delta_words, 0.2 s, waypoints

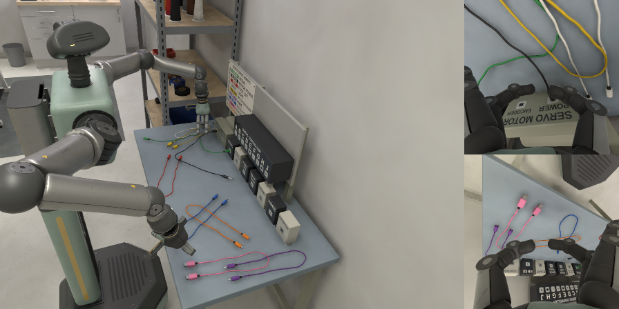R -102 863 667, 16 93 35, -81 -8 58, 18, tips 0 -19 129, 23 100 131, 0 17 130, -23 100 131. L -85 940 1554, 11 99 -8, 5 8 100, 19, tips 0 19 129, 23 -103 129, 0 -17 131, -23 -103 129. Base. Camera 1020, 4 59 81, 100 -8 0

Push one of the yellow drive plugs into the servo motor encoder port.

R right 0 open 1t500500500i500503497m500500500r500503497 L left 12 up 1 near 6 cw 9 open 1t500501500i500499499m500500500r500500500 B500500500
